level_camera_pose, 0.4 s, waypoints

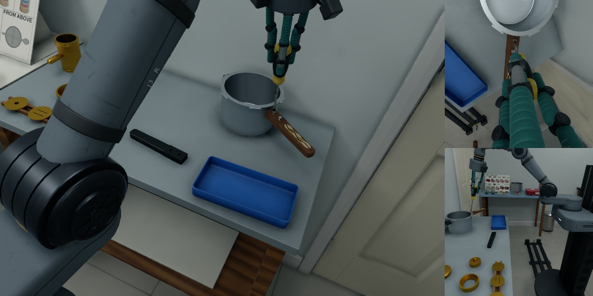R 157 335 622, 13 97 19, 12 -21 97, 31. Base. Camera 592, 7 69 72, 99 -10 0
R539584405513597519512479597031 B500500500

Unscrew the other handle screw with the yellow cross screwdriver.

R539584406513597519502481598000
